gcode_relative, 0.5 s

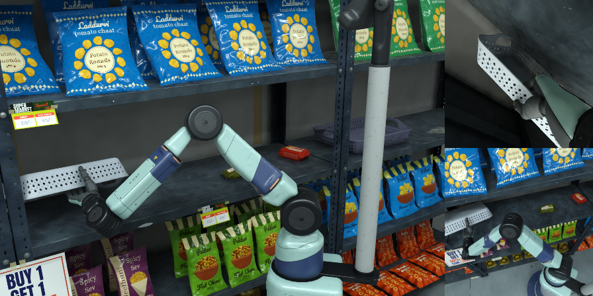R 681 68 172, 49 -44 75, 55 -51 -66, 0, tips 18 48 120, 21 63 123, 3 56 128, -13 69 121, -28 103 103. Camera -73 1259 658, 24 -92 -30, -97 -24 -2

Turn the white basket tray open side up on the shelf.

G91 G1 X-33.2 Y-32.1 Z27.4 A-4.9 B-5.4 C-2.5 S0.0
M100 (thumb) -1.3 1.2 0.1
M100 (middle) 0.9 -0.3 0.3
M100 (ring) 0.0 -4.8 0.1
